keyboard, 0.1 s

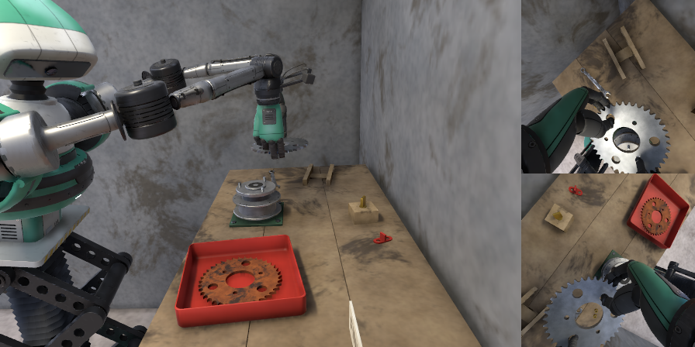R 29 253 954, 6 77 64, -7 64 -76, 10, tips 15 38 123, 24 65 125, 7 60 125, -10 43 56, -22 42 51. L 41 249 1068, -6 76 -64, -8 -65 -76, 10, tips 15 -44 122, 23 -71 125, 6 -67 126, -10 -43 56, -22 -41 51. Base. Camera 1249, -2 32 95, 100 7 0

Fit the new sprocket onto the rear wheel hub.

R> x10 L> x10 B -3 -7 0.2
